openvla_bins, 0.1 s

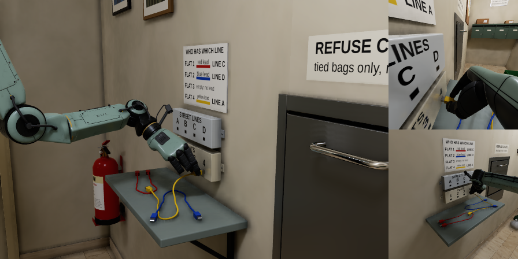R 0 126 1170, 55 77 33, 39 11 -91, 3, tips 20 41 148, 21 71 150, 8 55 75, -14 52 67. Camera 434, 0 -98 -18

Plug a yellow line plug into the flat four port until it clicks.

128 128 128 131 128 130 0 128 130 127 128 126 127 128 128 128 128 128 128
